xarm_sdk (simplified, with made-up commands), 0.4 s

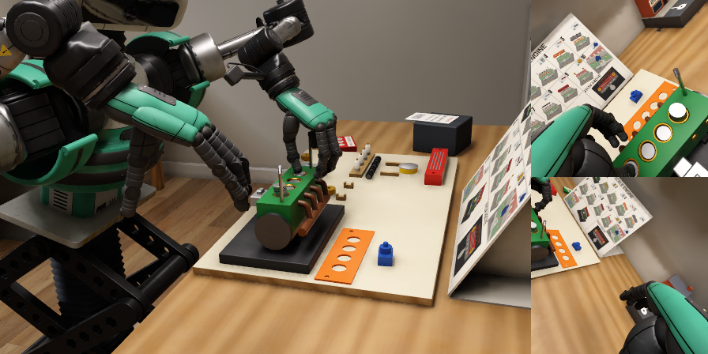R 457 -398 1027, 1 1 -100, 87 50 1, 96, tips 15 -12 123, 21 106 124, 4 106 125, -13 107 122, -28 104 102. L 472 7 928, -1 0 -100, -97 25 1, 30, tips 16 -24 124, 24 -69 125, 6 -69 125, -10 -40 66, -21 -39 59. Base. Camera 759 -907 1256, -35 87 -34, 93 36 -6
right.set_servo_cartesian([457.5, -398.0, 1027.4, 179.6, -0.2, 119.9])
right.set_gripper_position(850)
right.move_thumb(15.0, -12.0, 123.1)
right.move_index(21.1, 105.6, 124.2)
right.move_middle(4.0, 106.3, 125.3)
right.move_ring(-12.5, 106.7, 121.6)
right.move_little(-28.1, 104.4, 102.2)
left.set_servo_cartesian([471.7, 7.3, 927.7, 179.4, -0.2, -104.4])
left.set_gripper_position(262)
left.move_thumb(15.6, -24.0, 124.4)
left.move_index(24.0, -68.6, 125.5)
left.move_middle(5.8, -68.5, 125.4)
left.move_ring(-9.7, -40.0, 66.0)
left.move_little(-20.9, -38.6, 59.0)
base.move(0.0, 0.0, 0.0)

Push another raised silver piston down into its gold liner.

right.set_servo_cartesian([458.6, -397.9, 1027.5, 179.6, -0.2, 119.9])
left.set_servo_cartesian([472.8, 8.7, 911.9, 179.7, 0.0, -104.4])
left.set_gripper_position(245)
left.move_thumb(13.8, -25.5, 124.5)
left.move_index(24.0, -69.2, 125.5)
left.move_middle(5.8, -69.1, 125.4)
left.move_ring(-9.8, -39.9, 65.6)
left.move_little(-20.6, -38.6, 59.0)
